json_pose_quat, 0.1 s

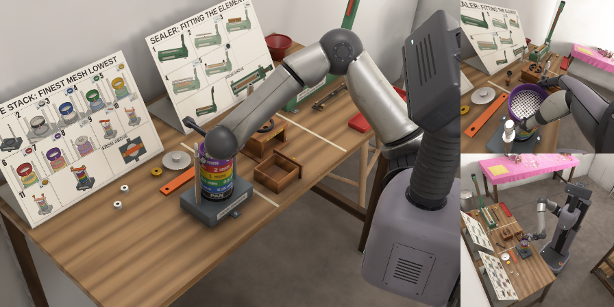R 518 -167 176, 51 -18 -84, -34 -94 -1, 81, tips 12 -11 103, 20 90 104, 5 89 105, -9 34 54. Base. Camera 89 766 1054, 30 -70 -65, -92 -40 1
{"arm": {"position": [0.518, -0.167, 0.176], "rotation": [0.046, 0.945, -0.169, 0.277], "gripper": 0.081, "thumb": [0.012, -0.011, 0.103], "index": [0.020, 0.090, 0.104], "middle": [0.005, 0.089, 0.105], "ring": [-0.009, 0.034, 0.054]}, "base": [0.000, 0.000, 0.000]}

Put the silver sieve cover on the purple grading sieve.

{"arm": {"position": [0.505, -0.162, 0.183], "thumb": [0.012, -0.010, 0.103], "ring": [-0.009, 0.034, 0.056]}, "base": [0.000, 0.000, 0.001]}
